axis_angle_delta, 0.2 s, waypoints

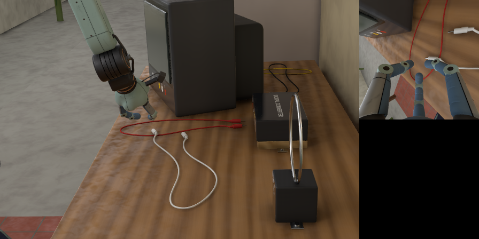R 408 244 71, 16 66 -74, -13 -73 -67, 28, tips 0 -22 147, 19 11 147, -19 11 147. Base. Camera 649 -1134 569, -10 93 -35, 99 8 -6

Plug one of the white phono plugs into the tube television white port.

position: -1.7 0.0 0.7; rotation: -0.03 0.13 -0.99 17.9; gripper: 2.8; thumb: 0.0 0.0 0.0; index: 0.0 0.0 0.0; middle: 0.0 0.0 0.0
base: 0.0 0.0 0.0
